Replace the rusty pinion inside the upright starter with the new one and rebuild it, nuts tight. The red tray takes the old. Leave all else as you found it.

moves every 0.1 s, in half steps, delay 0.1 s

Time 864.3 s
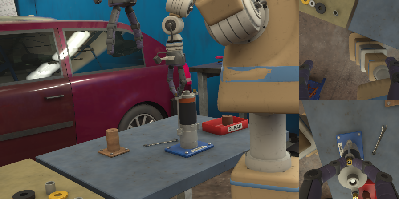C511 R521559577500600500451500587006t500488646i500512646e558457606 L485510481500600500544500590126t500575646i500426647e505437428

R502498501500540500500i500485494
R503498499500582500500
R504498499500602500500i500486494
R504498499500608500500t500509496
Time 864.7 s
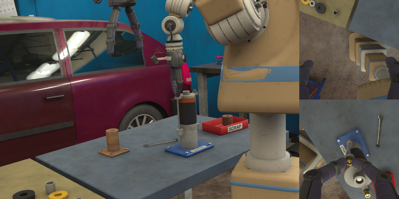C511 R521559577500600500498500600006t500489646i500511646e558460608 L485510481500600500544500590126t500575646i500426647e505437428

R504498499500610500500
R504498501502608501500
R504498499500608500500e497510503
R503496499500608500500
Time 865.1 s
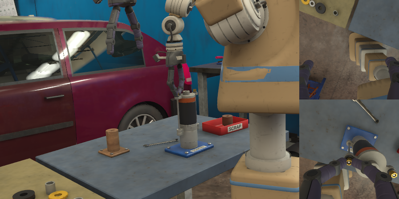C511 R521559577500600500577500563006t500488646i500511646e557462610 L485510481500600500544500590126t500575646i500426647e505437428

R503496499500610500500
R504498499500610500500
R504498499500610500500
R503496499500606500500e497510503
